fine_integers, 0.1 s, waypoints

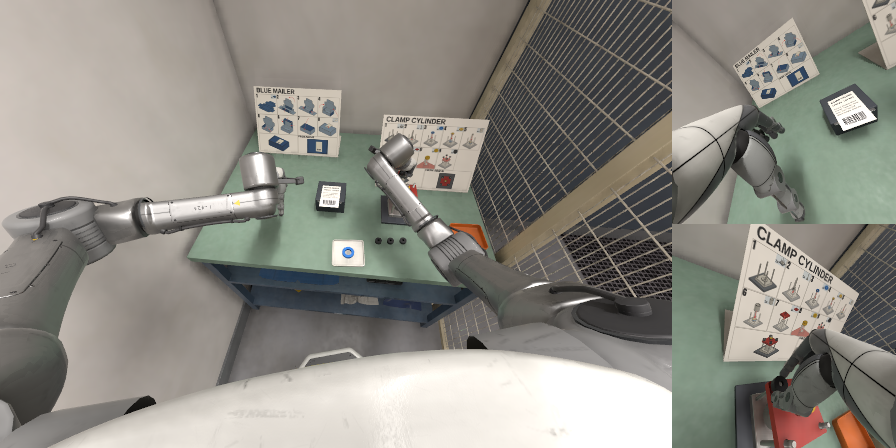R 726 -345 142, 1 2 -100, 62 -78 -1, 12, tips 15 30 134, 16 71 136, 7 47 80, -11 43 71. L 643 82 209, 0 0 -100, -100 0 0, 104, tips 9 10 133, 25 -112 135, 6 -113 135, -11 -113 131. Base. Camera 129 -11 755, 57 -9 -82, -16 -99 0
72564,-34464,14154,-29502,-10236,-186,1233,1526,3037,13393,1650,7094,13569,673,4688,7984,-1058,4313,7088,64314,8203,20853,22215,-22202,-39,10370,877,988,13310,2491,-11247,13484,649,-11253,13532,-1138,-11317,13131,0,0,0

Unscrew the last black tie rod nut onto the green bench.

72523,-34303,14086,-30738,-6393,-69,814,1549,3224,13441,1646,6745,13559,666,4736,7970,-1056,4313,7097,64285,8131,20873,22215,-22207,-19,10370,877,988,13310,2492,-11248,13484,649,-11252,13532,-1138,-11317,13131,-1,70,4
